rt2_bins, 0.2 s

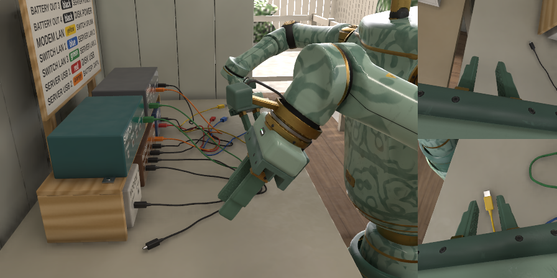R 362 -244 878, -29 49 -82, 86 51 1, 31. L 482 405 1041, 58 0 -82, 0 -100 0, 30. Base. Camera 506 859 1324, 0 -92 -39, -100 1 -2

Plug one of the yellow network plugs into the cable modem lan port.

0 127 128 112 128 128 126 184 128 128 128 128 128 128 186 128 128 128
